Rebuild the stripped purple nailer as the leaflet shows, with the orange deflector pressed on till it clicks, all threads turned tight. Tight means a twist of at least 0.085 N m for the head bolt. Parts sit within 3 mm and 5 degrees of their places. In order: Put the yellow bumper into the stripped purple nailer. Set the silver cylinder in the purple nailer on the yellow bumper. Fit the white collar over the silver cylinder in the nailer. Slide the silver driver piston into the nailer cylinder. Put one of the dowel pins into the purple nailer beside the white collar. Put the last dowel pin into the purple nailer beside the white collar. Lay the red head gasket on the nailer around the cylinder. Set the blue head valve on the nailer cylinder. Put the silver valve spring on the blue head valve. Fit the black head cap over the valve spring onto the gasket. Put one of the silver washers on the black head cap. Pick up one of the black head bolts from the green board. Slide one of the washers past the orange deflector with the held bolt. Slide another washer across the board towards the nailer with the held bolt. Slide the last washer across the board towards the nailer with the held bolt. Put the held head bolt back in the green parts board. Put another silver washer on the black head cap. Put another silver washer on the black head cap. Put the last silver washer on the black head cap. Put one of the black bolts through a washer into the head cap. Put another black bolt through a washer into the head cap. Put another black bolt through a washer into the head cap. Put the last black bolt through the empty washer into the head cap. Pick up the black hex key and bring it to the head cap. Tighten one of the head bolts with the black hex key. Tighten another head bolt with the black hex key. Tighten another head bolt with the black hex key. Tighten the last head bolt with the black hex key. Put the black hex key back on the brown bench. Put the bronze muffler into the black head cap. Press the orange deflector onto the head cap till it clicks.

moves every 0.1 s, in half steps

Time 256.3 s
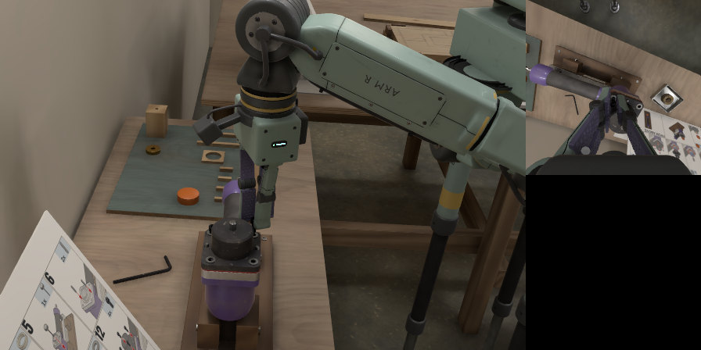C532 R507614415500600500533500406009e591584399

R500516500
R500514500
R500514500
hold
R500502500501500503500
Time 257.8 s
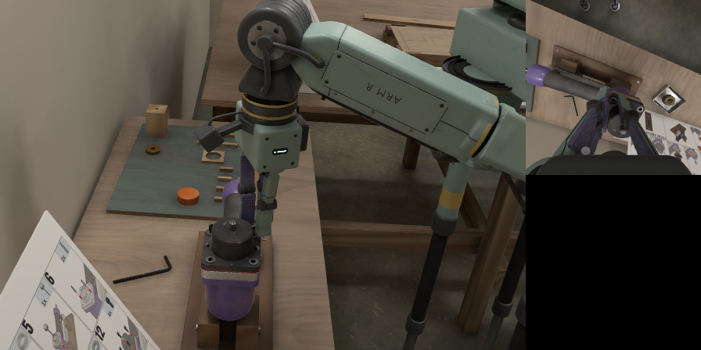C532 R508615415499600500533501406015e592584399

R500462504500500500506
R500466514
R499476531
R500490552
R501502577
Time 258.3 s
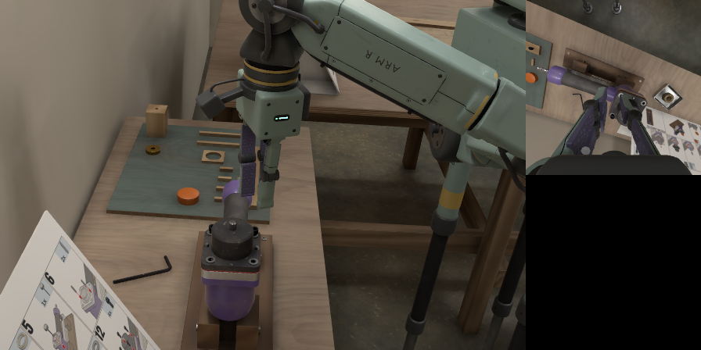C532 R508608421499600500533501406021e590580401

R501510591
R502514601
R501518603
R501522605501500498500
R501524603
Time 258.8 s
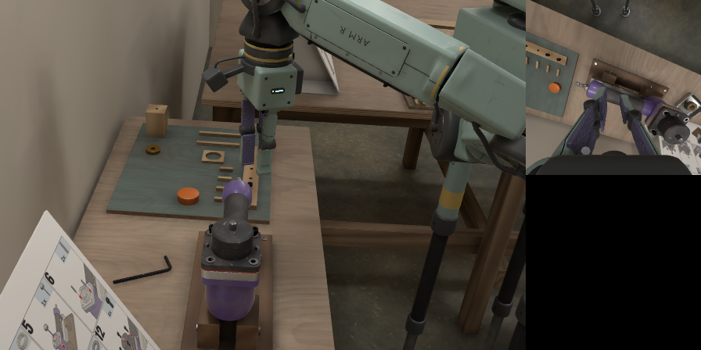C532 R508612448500600500533500406021e583575404

R499526604e451490516
R501526605e433512512
R502532601e430514512
R500540600e423520517
R499550590e422528518
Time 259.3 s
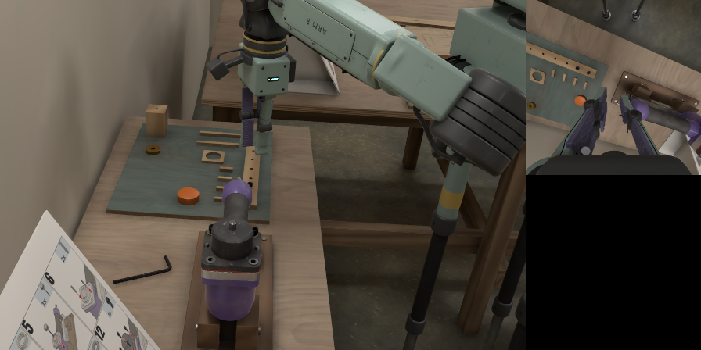C532 R508620475500600499534500406021e566576408

R500564585e429524521
R501574569e443522518
R502580552e443552511
R499578531e456558502
R499568516e475542498
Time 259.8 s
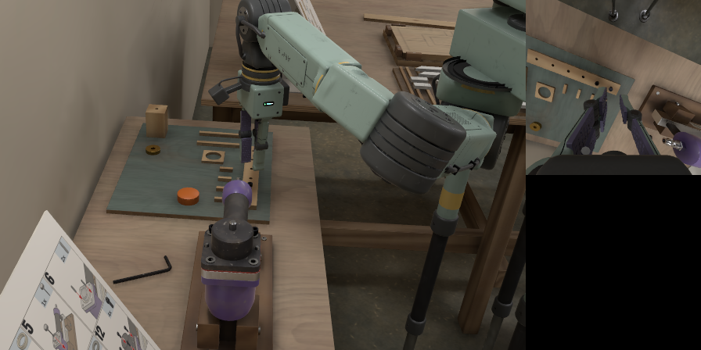C532 R508640492500600500534500406021e549586412

R500552507
R499534502
R498518499
R500508500
hold
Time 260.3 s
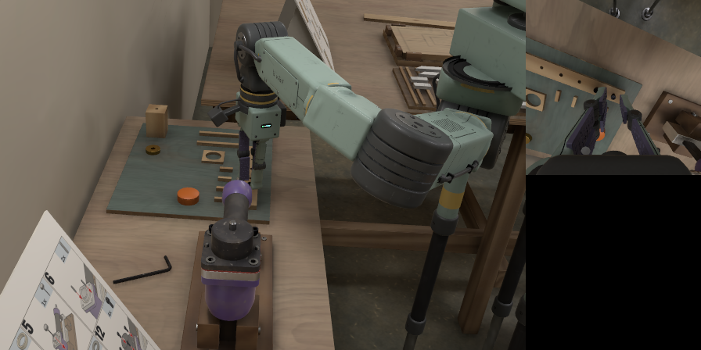C532 R507648493500600500533500406021e547590411

hold
R498508499
R498516499
R500522500
R500524500
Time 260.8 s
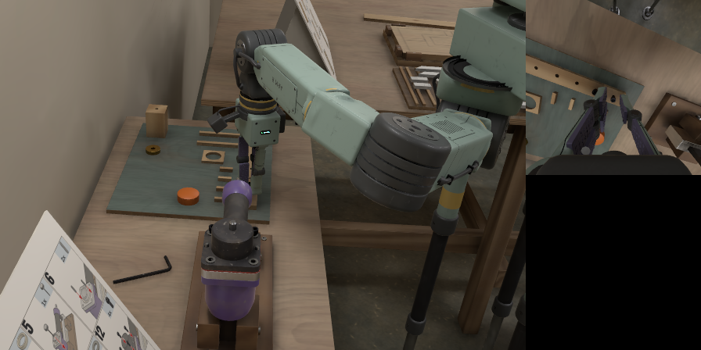C532 R507652493500600500533500406021e547591411

R500522500
R500516500
R500510500
R500508500
hold
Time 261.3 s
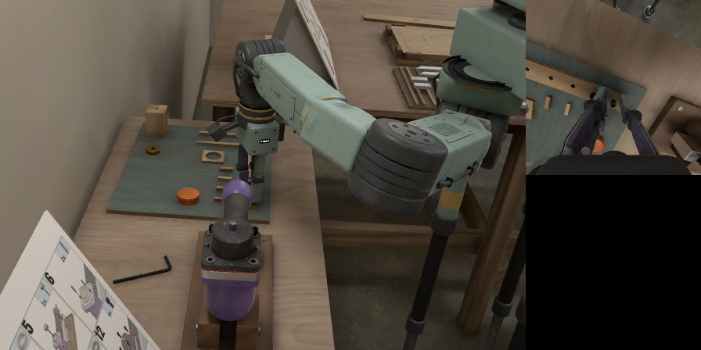C532 R507655493500600500533500406021e547593411

hold
R500500500500500500479
hold
hold
hold
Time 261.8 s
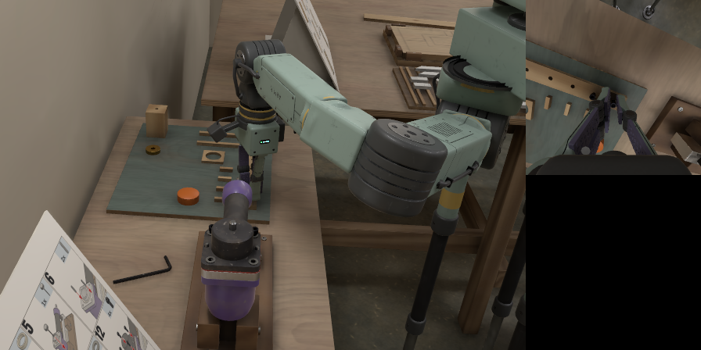C532 R507655493500600500533500406009e547593411

hold
hold
hold
hold
hold
hold
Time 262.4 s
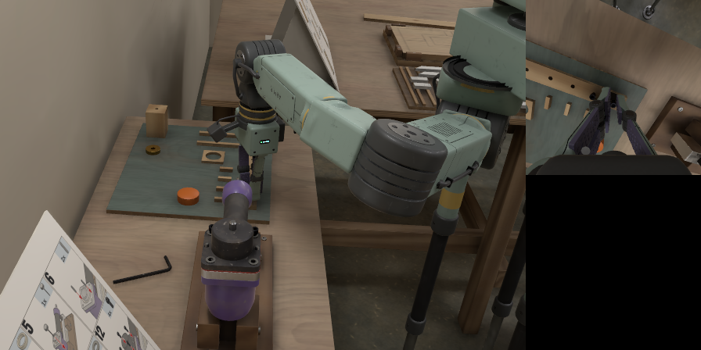C532 R507655493500600500533500406009e547593411

R500490500
R500478500
R500464500
R500454500
R498436499
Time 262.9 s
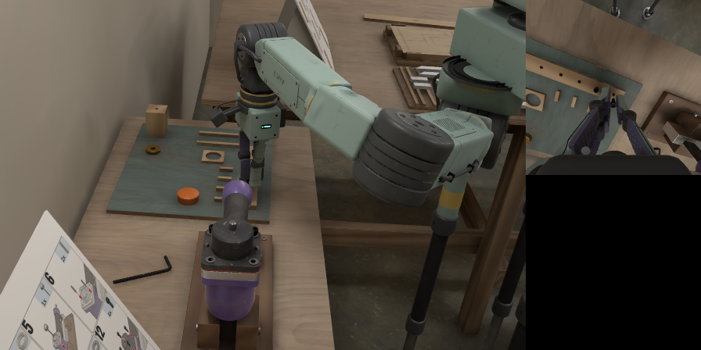C532 R507647493500600500533500406009e548590411

R500420496e508472505
R500406488500506500500
R499400476498512499500
R498402458498520499500
R499410442498528499500
